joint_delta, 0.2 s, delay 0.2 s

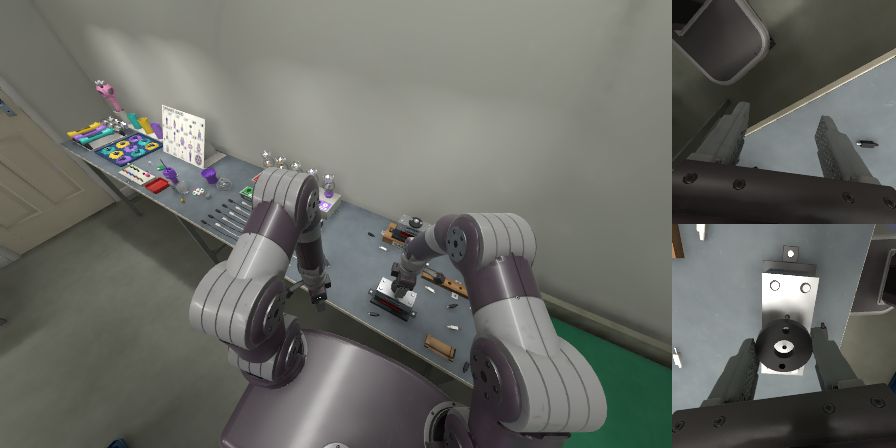R joints -23 29 33 92 0 25 -75, 414 -37 146, 0 0 -100, -99 -13 0, 55. L joints 6 3 58 116 6 2 -61, 273 210 129, 0 0 -100, 76 65 0, 70. Torso joints 794. Base. Camera 15 31 867, 60 26 -76, 39 -92 0

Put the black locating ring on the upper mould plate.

R501506499495500503497490 L499503498501498499503500 B499500500
